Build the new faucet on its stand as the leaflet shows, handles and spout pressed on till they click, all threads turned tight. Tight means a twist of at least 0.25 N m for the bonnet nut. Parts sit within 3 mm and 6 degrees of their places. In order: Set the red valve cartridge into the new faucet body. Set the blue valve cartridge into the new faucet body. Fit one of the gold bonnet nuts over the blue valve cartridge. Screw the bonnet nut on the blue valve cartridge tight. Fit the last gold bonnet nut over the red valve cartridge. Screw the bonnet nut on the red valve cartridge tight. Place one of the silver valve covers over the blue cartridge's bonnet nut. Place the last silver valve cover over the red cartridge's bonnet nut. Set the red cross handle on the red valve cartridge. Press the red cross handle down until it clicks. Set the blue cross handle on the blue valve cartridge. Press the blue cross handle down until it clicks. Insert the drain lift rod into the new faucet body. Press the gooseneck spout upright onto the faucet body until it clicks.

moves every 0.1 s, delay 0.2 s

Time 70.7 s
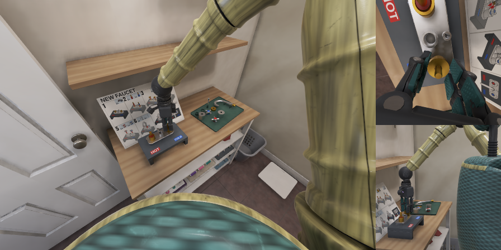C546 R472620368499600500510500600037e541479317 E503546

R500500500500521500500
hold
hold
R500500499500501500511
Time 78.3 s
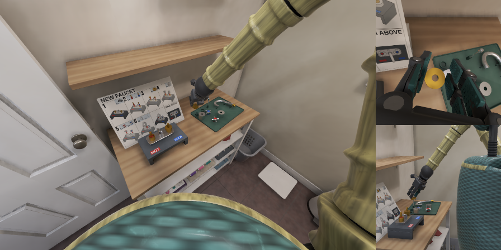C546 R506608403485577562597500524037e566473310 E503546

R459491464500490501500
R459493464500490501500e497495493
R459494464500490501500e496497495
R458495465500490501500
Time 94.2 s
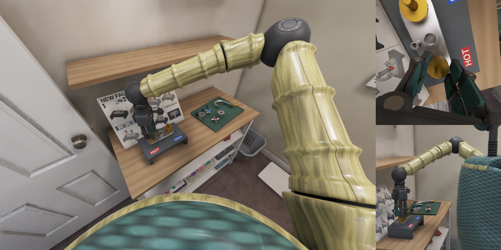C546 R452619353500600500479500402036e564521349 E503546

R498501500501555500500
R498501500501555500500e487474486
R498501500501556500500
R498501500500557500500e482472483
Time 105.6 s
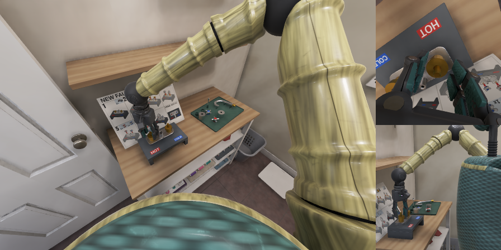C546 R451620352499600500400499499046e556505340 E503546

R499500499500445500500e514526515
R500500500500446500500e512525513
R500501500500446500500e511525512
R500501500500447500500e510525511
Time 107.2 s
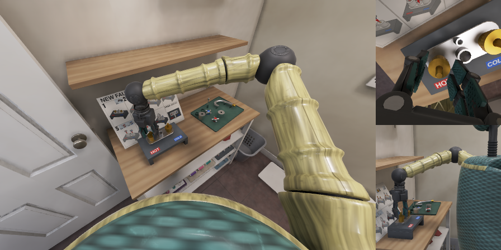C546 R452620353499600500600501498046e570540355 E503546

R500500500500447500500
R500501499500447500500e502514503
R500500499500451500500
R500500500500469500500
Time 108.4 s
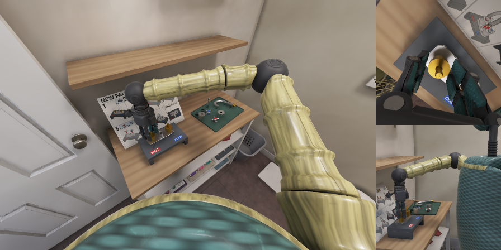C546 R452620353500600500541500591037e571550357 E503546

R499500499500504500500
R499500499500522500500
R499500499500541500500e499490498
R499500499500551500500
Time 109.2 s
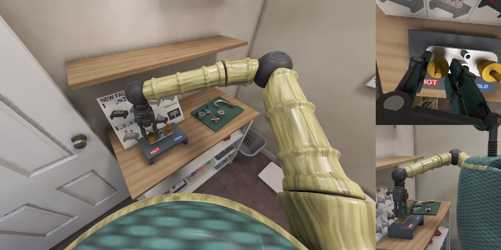C546 R452620353500600500594500533036e570544356 E503546

R498501499500553500500e496484496
R498501499500553500500e496485496
R498501499500553500500
R498501499500553500500e495483495
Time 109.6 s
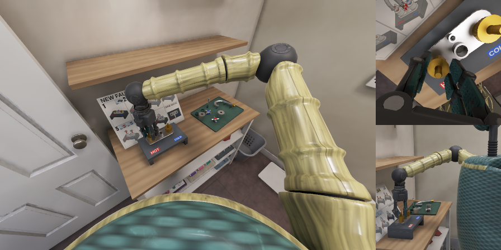C546 R452620353499600500590501457036e569538355 E503546

R498501499500552500500
R498501499500552500500e494482494
R498501499500553500500e493483494
R498501499500553500500
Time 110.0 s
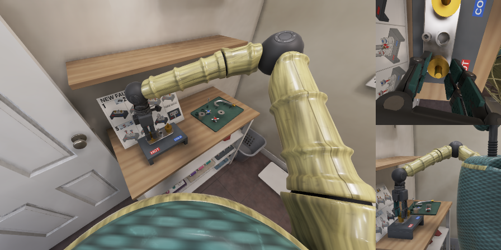C546 R452620353499600500524500403036e567528352 E503546

R498501500500553500500e491478491
R498501499500554500500e491480491
R498501500500555500500
R498501500500555500500e487475488
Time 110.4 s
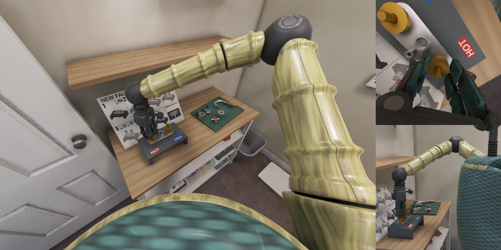C546 R452620353499600500448500415036e563519348 E503546

R498501500500555500500e487477488
R498501500500555500500e484475486
R498501500500556500500e482473484
R498501500500557500500e480472482
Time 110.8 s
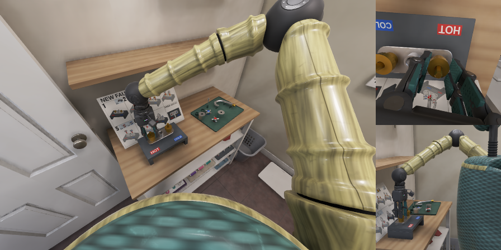C546 R452620353499600500404499470036e560511344 E503546

R498501500500558499500e477471480
R498501500500558499500e475471478
R498501500500557499500e472471476
R498500500500558499500e469471474
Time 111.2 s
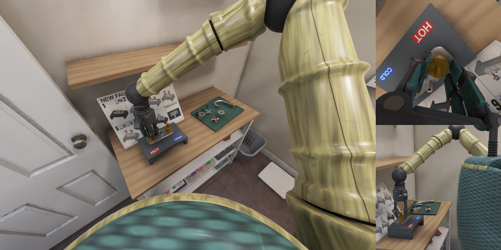C546 R452620353499600500421499561036e550496334 E503546

R498500500500558499500e467472472
R498500500500558499500e465474470
R498500500500549499500
R498500500500527499500e482490485
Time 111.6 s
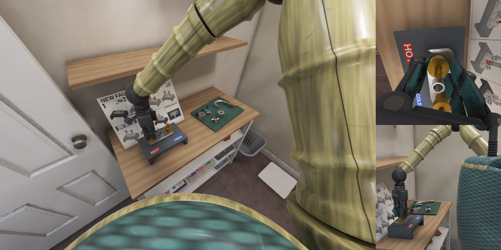C546 R452620353499600500495500600036e537485323 E503546

hold
hold
hold
R498500500500500500510
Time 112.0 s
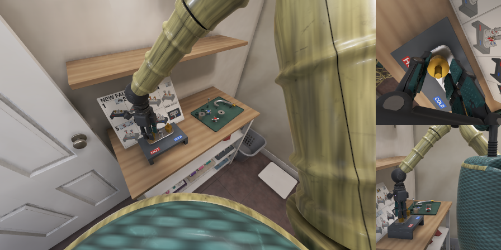C546 R452620353500600500519500598036e533482319 E503546

hold
hold
hold
R500500499500490501500
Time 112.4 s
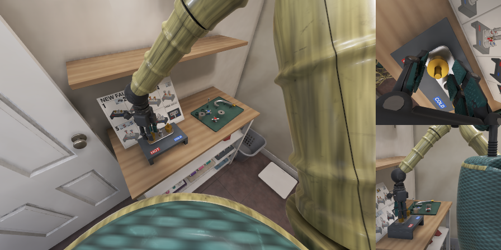C546 R451620353500600500520500598046e533482319 E503546

R500500499500468501500e519512517
R500500500500450500500e529521527
R501501501500443500500e532527530
R500501500500442500500e531528528
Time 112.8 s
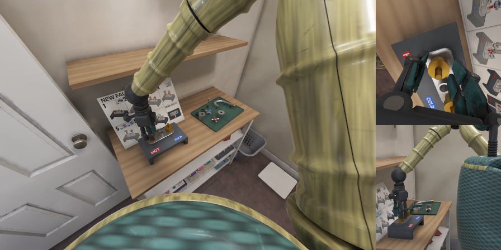C546 R451620353499600500478500597046e539487325 E503546

R500500499500442500500e528529526
R500500500500442500500
R500501501500442500500e523530522
R499500500500442500500
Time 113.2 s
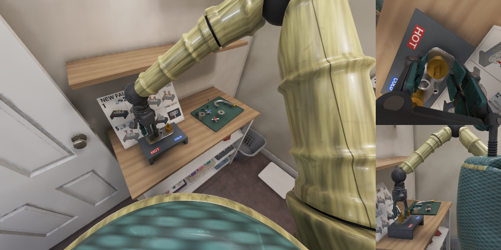C546 R451620353500600500411499546046e551499336 E503546

R500500499500443500500e519530519
R500500499500444500500
R500501500499445500500e514528515
R499500501500445500500e513527514
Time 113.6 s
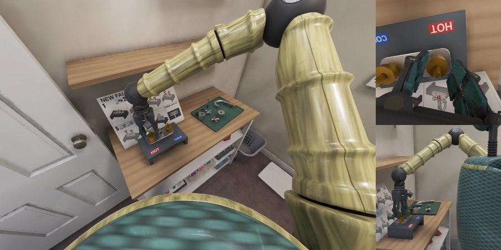C546 R452620352499600501407500463046e559511344 E503546

R499500500500446500500
R500500499500447500500e510523510
R500500499500447500500
R500501500500447500500e508522509
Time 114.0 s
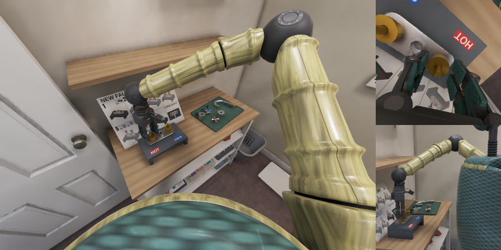C546 R452620353499600500463500407046e564522349 E503546

R500500500500447500500e507521508
R500501499500447500500e507520507
R500500499500447500500e506519506
R500500500500447500500e505519506
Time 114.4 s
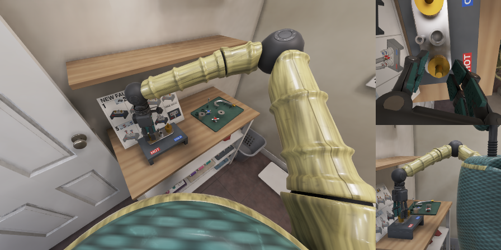C546 R452620353499600500531500405046e567529352 E503546

R500500500500447500500e505519506
R500500500500447500500
R500500499500447500500e503515504
R500500500500447500500e503517504
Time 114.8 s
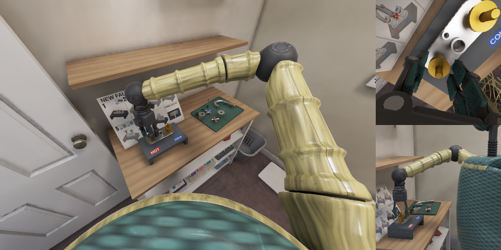C546 R452621352499600500593501464046e569539355 E503546

R500500500500447500500e503516504
R500500500500447500500e502513503
R499500499500447500500e502513503
R500500500500447500500e502514503
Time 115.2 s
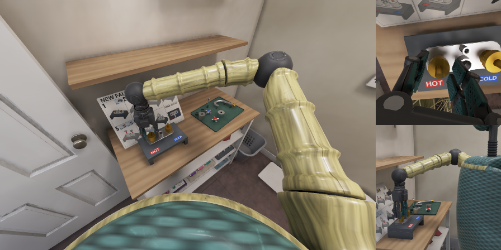C546 R452620352499600500591500541046e570545356 E503546

R500500500500447500500e503514503
R500500500500459500500
R500500500500480500500
hold
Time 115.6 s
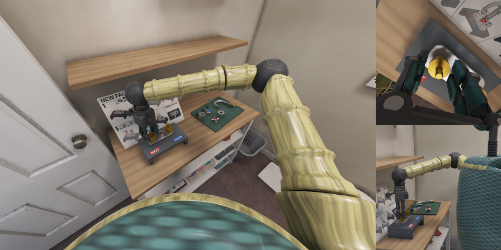C546 R452621352499600500546500589046e571550357 E503546

hold
hold
R500500500500500500479
hold
hold
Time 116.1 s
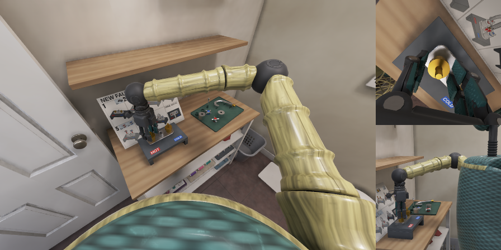C546 R452620353499600500537500593045e571550358 E503546

hold
R499500499500512500500
R499500499500533500500e499494499
R499500499500547500500e499494499
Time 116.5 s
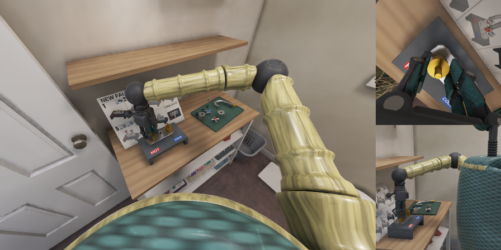C546 R452620353499600500543500591036e571549357 E503546

R499500499500552500500
R499500499500553500500e498486497
R499501499500553500500e498488497
R499501499500553500500e498487497
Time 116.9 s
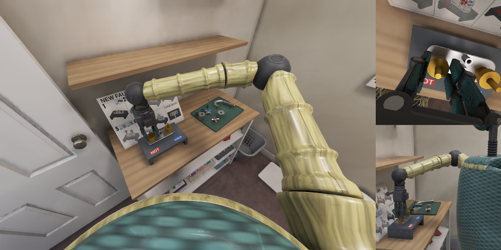C546 R452620353500600500592500539036e570545357 E503546

R499501499500553500500e497487497
R498501499500553500500
R498501499500553500500e496485496
R498501499500553500500
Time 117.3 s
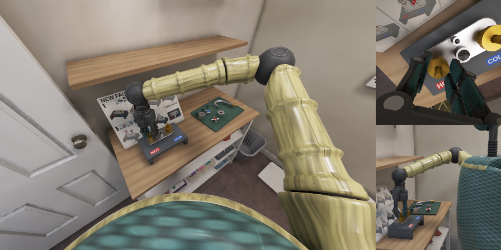C546 R452620353499600500592501462036e569538355 E503546

R498501499500553500500e495484495
R498501499500553500500
R498501499500553500500e494482494
R498501499500552500500e493483494
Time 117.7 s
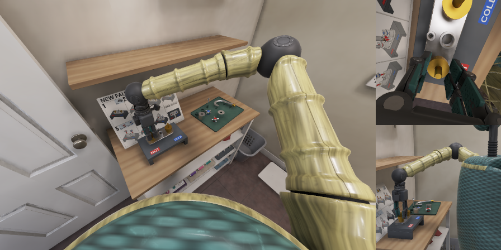C546 R452620353499600500538500408036e567531353 E503546

R497501499500552500500e493483494
R497501499500553500500
R497501499500553500500e491478491
R497501500500554500500e490480491
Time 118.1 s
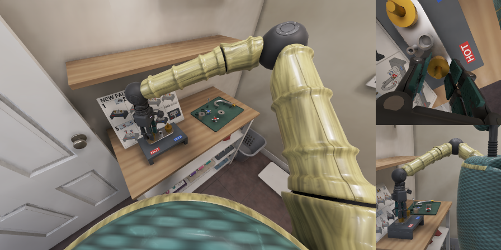C546 R452620353500600500472500404036e565525350 E503546

R497501500500555500500
R498501500501555500500e487474487
R497501500501555500500
R498501500500556500500e483473485
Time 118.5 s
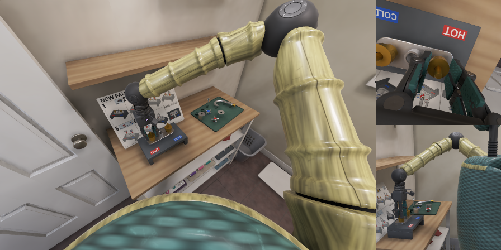C546 R452620353499600500407499464036e560512345 E503546

R498501500500558500500e481473483
R498501500500558500500e479472481
R498501500500558499500e476471479
R498501500500558499500e473471477
